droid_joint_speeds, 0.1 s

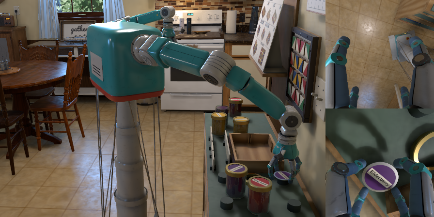R joints 41 84 -85 56 -59 53 70, 329 -717 42, 0 1 -100, 18 98 1, 69, tips 0 -41 123, 41 0 123, 0 42 123, -41 0 123. L joints 60 76 -39 116 -82 105 -5, 390 341 319, 0 0 -100, 53 -85 0, 126, tips 0 73 123, 73 0 123, 0 -73 123, -73 0 123. Torso joints 578. Base. Camera -527 -1585 687, 39 86 -32, 91 -42 -2

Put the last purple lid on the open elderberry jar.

[0.00, 0.00, 0.00, 0.00, 0.00, 0.00, 0.00, 0.52, 0.000, 0.012, 0.000, -0.022, 0.000, 0.000, 0.000, -0.017, 0.000, 0.022, 0.000, 0.000, 0.00, 0.00, 0.00, 0.00, 0.00, 0.00, 0.00, 0.00, 0.000, 0.000, 0.000, 0.000, 0.000, 0.000, 0.000, 0.000, 0.000, 0.000, 0.000, 0.000, 0.000, 0.000, 0.000, 0.00]
